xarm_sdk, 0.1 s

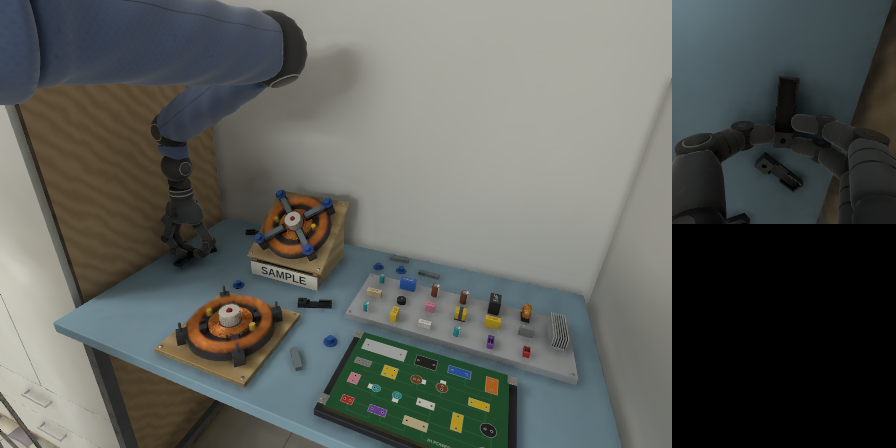R 670 165 17, 0 0 -100, -23 97 0, 17, tips 0 -21 158, 15 18 160, -15 18 160. Base. Camera 87 -697 583, 76 48 -44, 54 -84 1
arm.set_servo_cartesian([670.4, 164.9, 17.4, -179.9, -0.1, -166.4])
arm.set_gripper_position(93)
arm.move_thumb(0.0, -21.3, 157.9)
arm.move_index(15.2, 17.6, 159.8)
arm.move_middle(-15.2, 18.1, 159.7)
base.move(0.0, 0.0, 0.0)

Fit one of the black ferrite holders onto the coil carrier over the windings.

arm.set_servo_cartesian([669.8, 163.0, 22.6, -179.9, -0.2, -166.4])
arm.set_gripper_position(12)
arm.move_thumb(0.0, -16.5, 155.8)
arm.move_index(15.2, 13.4, 158.1)
arm.move_middle(-15.2, 13.9, 158.0)
